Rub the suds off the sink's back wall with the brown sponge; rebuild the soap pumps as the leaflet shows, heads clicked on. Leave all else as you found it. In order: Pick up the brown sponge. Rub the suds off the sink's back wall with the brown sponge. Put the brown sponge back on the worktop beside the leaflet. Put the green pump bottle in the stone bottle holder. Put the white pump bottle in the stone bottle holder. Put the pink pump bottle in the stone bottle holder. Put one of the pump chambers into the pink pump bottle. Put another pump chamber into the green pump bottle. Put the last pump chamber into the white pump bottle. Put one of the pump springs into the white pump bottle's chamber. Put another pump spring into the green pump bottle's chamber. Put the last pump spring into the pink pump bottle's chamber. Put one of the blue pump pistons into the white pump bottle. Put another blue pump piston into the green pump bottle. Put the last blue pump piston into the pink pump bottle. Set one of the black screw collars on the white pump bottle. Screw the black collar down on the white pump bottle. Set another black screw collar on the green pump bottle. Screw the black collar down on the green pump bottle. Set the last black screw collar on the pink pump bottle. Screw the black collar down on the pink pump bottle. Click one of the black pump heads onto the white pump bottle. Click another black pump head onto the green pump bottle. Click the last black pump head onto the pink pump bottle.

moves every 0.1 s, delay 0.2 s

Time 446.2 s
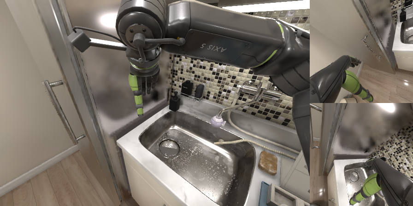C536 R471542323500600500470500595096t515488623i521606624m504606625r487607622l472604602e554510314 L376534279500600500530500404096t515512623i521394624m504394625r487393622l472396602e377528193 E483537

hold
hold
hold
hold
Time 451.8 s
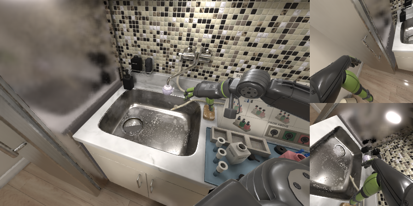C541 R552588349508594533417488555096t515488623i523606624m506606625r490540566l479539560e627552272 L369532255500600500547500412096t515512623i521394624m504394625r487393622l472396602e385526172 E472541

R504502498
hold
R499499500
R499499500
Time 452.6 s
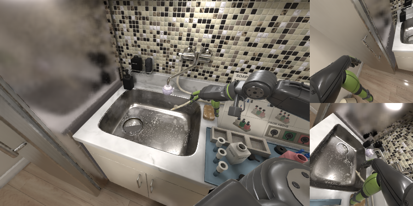C541 R556589347509596525422491562096t515489623i523603625m506605625r490540566l479539560e627551270 L369532255500600500547500412096t515512623i521394624m504394625r487393622l472396602e385526172 E472541

R516504529504498495500t500504500m500495500
R520510535506497492500t500509502i500496501
R521518536507496490500t500502500i501500500
R520524535508496489500
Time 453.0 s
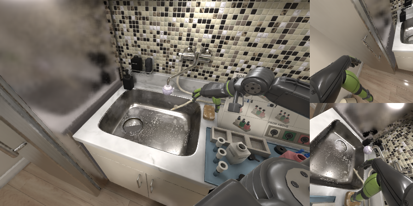C541 R563591359515594530419494559086t515497625i523597626m506598625r490540566l479539560e626551275 L369532255500600500547500412096t515512623i521394624m504394625r487393622l472396602e385526172 E472541

R519527533509496489500t500497499
R519529531509497489500
R518532530508497490500
R516534527507497491500
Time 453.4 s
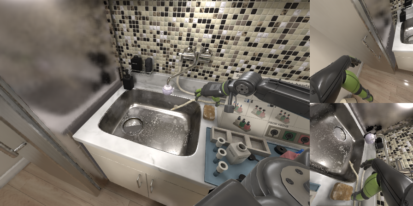C541 R572603374528586542416501554086t515496624i524597625m506598625r490540566l479539560e624550282 L369532255500600500547500412096t515512623i521394624m504394625r487393622l472396602e385527172 E472541

R514535524506497492500
R511530519505497494500
R507520512504498496500
R504510506
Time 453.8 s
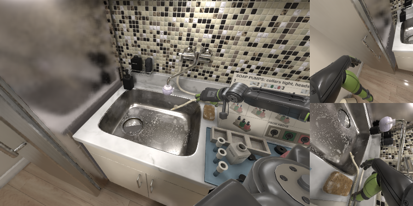C541 R578618385536578551414507550086t515496624i524597625m506598625r490540566l479539559e621551290 L369532255500600500547500412096t515512623i521394624m504394625r487393622l472396602e385526171 E472541

R501503502501500499500
hold
hold
hold
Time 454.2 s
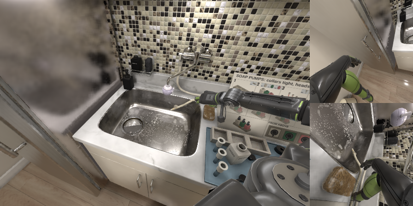C541 R580621387537577553414507550086t515496624i524597625m506598625r490540566l479539559e620552291 L369532255500600500547500412096t515512623i521394624m504394625r487393622l472396602e385526171 E472541

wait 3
R500498499
hold
hold
R500499500
hold
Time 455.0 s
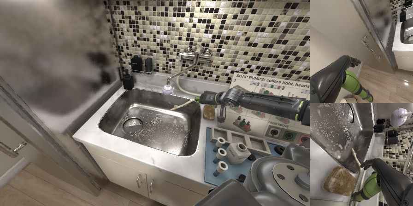C541 R580620387537577553414507550086t515496624i524597625m506598625r490540566l479539559e620552291 L369532255500600500547500412096t515512623i521394624m504394625r487393622l472396602e385526172 E472541

R500500499
R504503496500502500500
R508508493500504500500
R509514492500505500500
R508518492500504500500
R505517495500502500500
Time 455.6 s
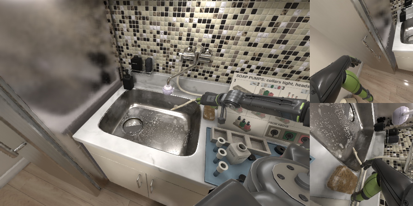C541 R582623385539576551416507554086t515496624i524597625m506598625r490540566l479539559e621552290 L369532255500600500547500412096t515512623i521394624m504394625r487393622l472396602e385526172 E472541

R502514498500501500500
R500508499
R499502500
hold
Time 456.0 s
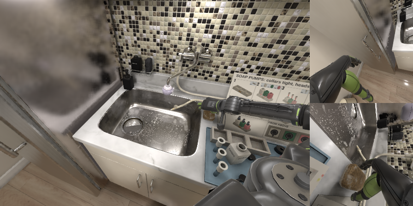C541 R584630383541577550418507556086t515496624i524597625m506598625r490540566l479539559e620552291 L369532255500600500547500412096t515512623i521394624m504394625r487393622l472396602e385526172 E472541

Rt500506500i500494500m500494500
Rt500513500i500488500m500488500
Rt500512500i500488500m500488500
Rt500512500i500488500m501488500
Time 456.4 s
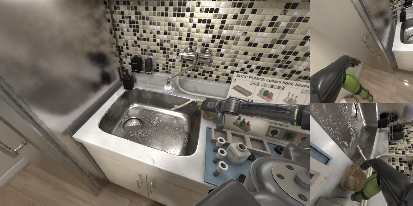C541 R584630383541577550418507556079t515500624i524594625m506594625r490540566l479539559e620552292 L369532255500600500547500412096t515512623i521394624m504394625r487393622l472396602e385526172 E472541

Rt500511500i499500500m501488500
Rt500511500m500488500
Rt499510500m500487500
Rt499499500i500499500m500498499
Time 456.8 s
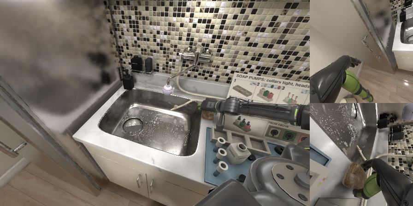C541 R584630383541577550418507556056t516513625i523587625m507581626r490540566l479539559e620552292 L369532255500600500547500412096t515512623i521394624m504394625r487393622l472396602e385526171 E472541

Rt500507499i500493500m500495498r500501499l500500499
Rt501516498i500489500m500492497r500500497l501500497
R500498500t501521497i500489500m500488497r500500497
R496493501t501520496i500490499m500488497r500500497l501501497
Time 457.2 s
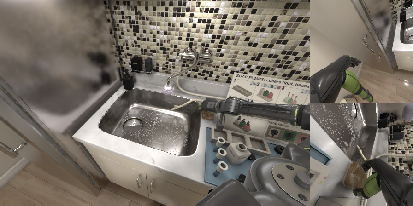C541 R584630383541577550418507556049t516516624i523582625m506578625r490540564l479539558e620552292 L369532255500600500547500412096t515512623i521394624m504394625r487393622l472396602e385526172 E472541

R490488502t501518496i499490498m499487497r500500497l501501497
R476485505t500516496i499490498m499488497r500500497
R463486507t500515497m500489498r500500497l500500498
R454490509t500515497i500492500m500490498r500501497l500500498
